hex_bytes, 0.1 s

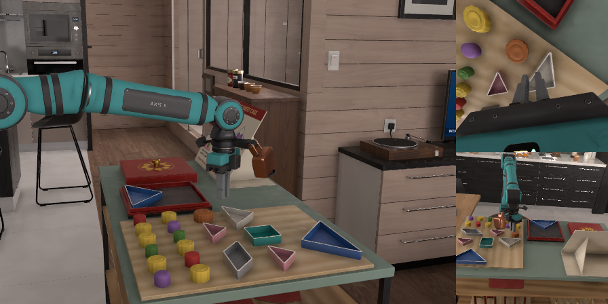R -9 423 1315, -1 100 0, 46 0 89, 14. Camera 512, 0 23 97, 100 -1 0

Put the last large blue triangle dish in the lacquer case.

69E7B07FA800800800DFA
